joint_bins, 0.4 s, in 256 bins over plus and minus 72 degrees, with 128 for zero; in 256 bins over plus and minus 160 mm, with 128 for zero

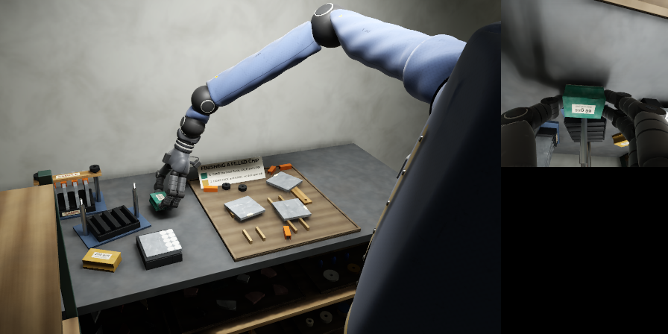R joints 97 43 -130 86 -31 15 -13, 898 -298 903, 20 37 -91, -87 49 1, 60, tips 0 -43 176, 15 39 178, -15 39 177. Torso joints 832. Camera 96 611 1654, 42 -78 -46, -87 -49 5

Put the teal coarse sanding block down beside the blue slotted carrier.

120 129 138 124 121 126 121 76 128 128 128 128 128 128 128 128 128 123
